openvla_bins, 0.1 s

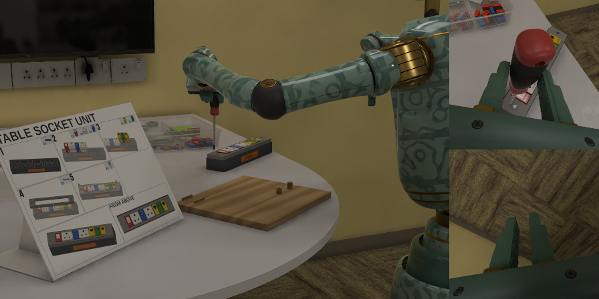R 526 -169 2531, 2 97 23, -36 22 -91, 13. L -31 -147 2037, 16 35 92, 98 5 -19, 33. Base. Camera 545, 0 -97 -23

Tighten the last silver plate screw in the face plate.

128 128 128 128 128 128 31 130 129 128 128 128 128 54 128 128 128
